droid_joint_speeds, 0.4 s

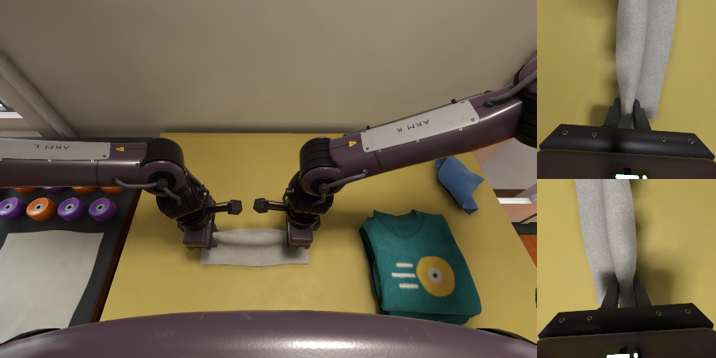R joints 95 24 -123 114 -53 -7 85, 362 -54 803, 0 11 -99, 100 0 0, 24. L joints 86 45 -114 119 -61 -13 70, 359 138 803, 0 -10 -99, -100 0 0, 20. Torso joints 718. Base. Head 0 56. Camera 126 0 1416, 56 0 -83, 0 -100 0

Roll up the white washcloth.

[0.00, 0.01, 0.01, 0.00, -0.01, 0.01, 0.02, 0.88, 0.01, 0.00, 0.01, 0.01, -0.01, 0.01, 0.01, 0.91, 0.000, 0.000, 0.000, 0.000, 0.00, 0.00]
